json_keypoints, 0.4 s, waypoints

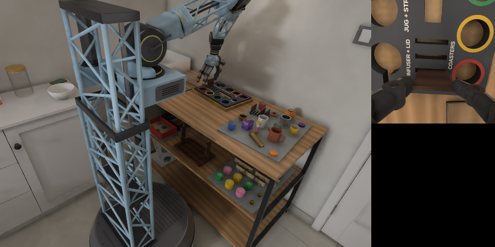R 784 253 878, 0 1 -100, -99 11 0, 50, tips 0 -39 176, 30 96 176, 0 35 178, -30 96 176. Base. Camera -413 -721 1499, 59 59 -55, 73 -68 5
{"arm": {"points": [783.7, 252.6, 998.2, 818.9, 249.5, 878.3, 748.9, 257.0, 878.2], "thumb": [0.0, -38.5, 175.6], "index": [30.3, 95.7, 175.8], "middle": [0.0, 35.2, 177.7], "ring": [-30.3, 95.7, 175.8]}, "base": [0.0, 0.0, 0.000]}

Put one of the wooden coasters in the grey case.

{"arm": {"points": [789.0, 252.5, 989.9, 817.1, 250.2, 869.9, 761.5, 256.1, 869.9], "thumb": [0.0, -27.0, 173.4], "index": [30.3, 95.5, 175.9], "middle": [0.0, 17.2, 173.5], "ring": [-30.3, 95.5, 176.0]}}
